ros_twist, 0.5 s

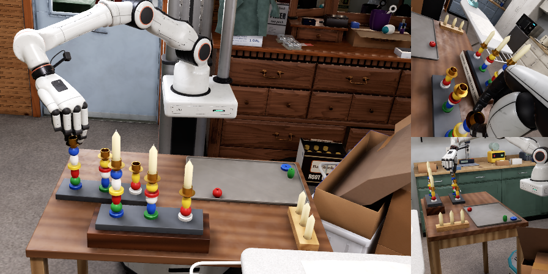R 625 -407 200, 0 6 -100, 71 70 4, 8, tips 15 45 177, 26 86 178, 9 64 99, -14 59 88, -31 58 80. Camera 1935 -219 874, -88 14 -45, 12 99 8

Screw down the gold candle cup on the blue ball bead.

twist: {linear: {x: 0.000, y: 0.000, z: 0.000}, angular: {x: 0.00, y: 0.00, z: 0.00}}
gripper: {position: 0.016}
thumb: {thumb_x: -0.012, thumb_y: -0.033, thumb_z: 0.005}
index: {index_x: 0.001, index_y: 0.031, index_z: 0.006}
middle: {middle_x: 0.000, middle_y: 0.000, middle_z: 0.000}
ring: {ring_x: 0.000, ring_y: 0.000, ring_z: 0.000}
little: {little_x: 0.000, little_y: 0.000, little_z: 0.000}
